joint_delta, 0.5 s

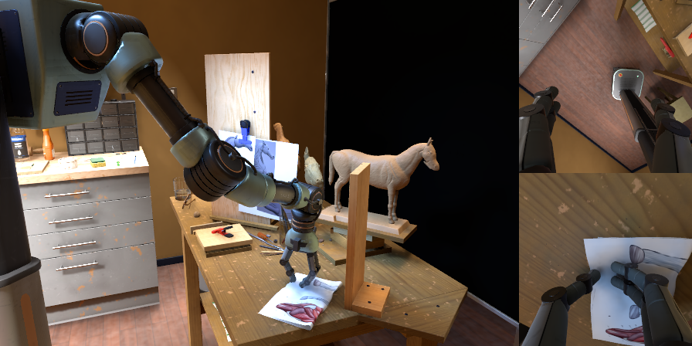R joints -1 38 66 45 -72 75, 371 -515 798, 0 7 -100, -3 -100 -7, 14, tips 0 -16 146, 12 16 147, -12 15 147. L joints 14 125 138 -55 76 -51, 313 327 1297, 0 0 -100, 0 -100 0, 126, tips 0 75 145, 12 -74 147, -12 -74 147. Torso joints 860. Camera -561 -846 1353, 87 42 -25, 43 -90 -1

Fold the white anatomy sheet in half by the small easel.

R563497406497508449504t500499500i500505502m500505501 L497510499506493496500
